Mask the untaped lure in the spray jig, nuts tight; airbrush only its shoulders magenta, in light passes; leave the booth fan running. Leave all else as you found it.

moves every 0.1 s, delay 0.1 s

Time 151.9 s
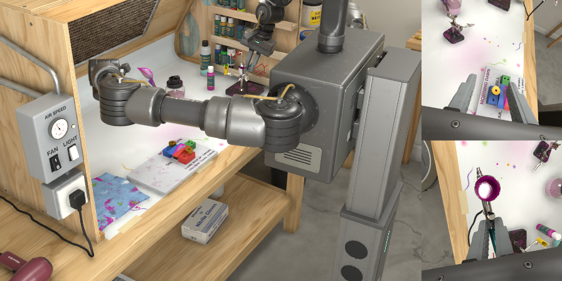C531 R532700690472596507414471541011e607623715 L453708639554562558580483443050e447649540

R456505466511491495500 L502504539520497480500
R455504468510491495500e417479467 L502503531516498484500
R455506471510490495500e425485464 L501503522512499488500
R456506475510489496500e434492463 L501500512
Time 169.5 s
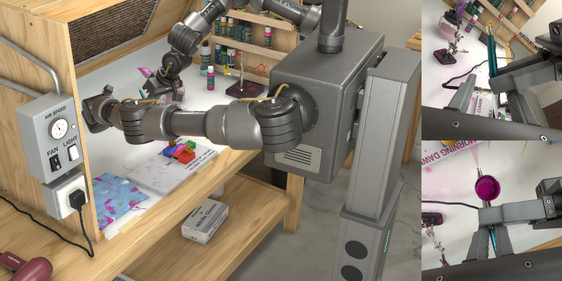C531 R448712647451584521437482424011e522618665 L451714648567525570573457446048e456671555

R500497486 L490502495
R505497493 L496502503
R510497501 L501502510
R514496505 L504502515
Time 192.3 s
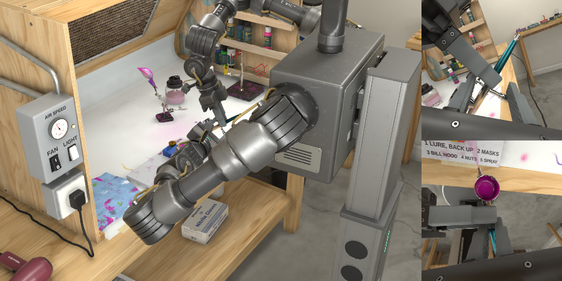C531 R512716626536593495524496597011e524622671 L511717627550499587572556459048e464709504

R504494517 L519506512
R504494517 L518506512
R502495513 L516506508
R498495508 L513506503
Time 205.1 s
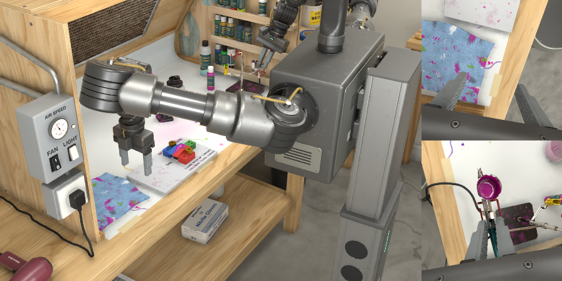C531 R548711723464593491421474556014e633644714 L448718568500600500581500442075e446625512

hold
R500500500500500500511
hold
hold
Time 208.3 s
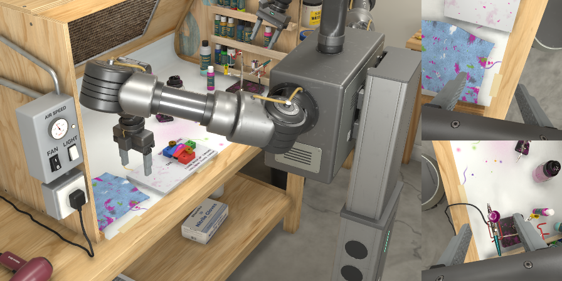C531 R546683710462592490422474557065e631634714 L448718568500600500581500442075e446625512

hold
hold
hold
hold
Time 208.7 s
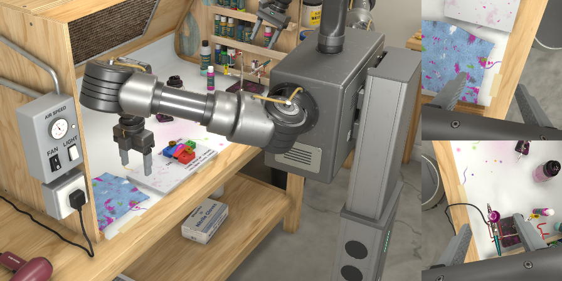C531 R546683710462592490422474557065e631634714 L448718568500600500581500442075e446625512

done
